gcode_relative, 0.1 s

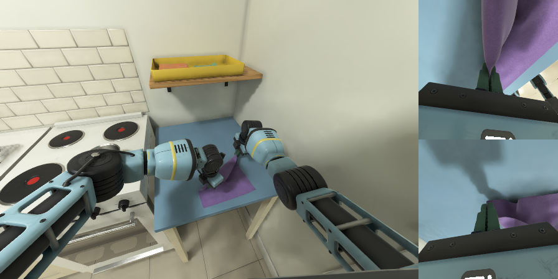R 682 -184 844, 18 15 -97, -95 -24 -21, 2. L 504 -20 837, 11 3 -99, -79 -60 -10, 2. Base. Head -3 40. Camera 151 -4 1405, 76 -4 -64, -5 -100 0

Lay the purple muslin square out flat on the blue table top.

T1 G91 G1 X0.5 Y0.4 Z-1.2 A0.0 B0.0 C0.0 S0.0
T2 G91 G1 X0.6 Y0.5 Z-1.6 A0.0 B0.0 C0.0 S0.5
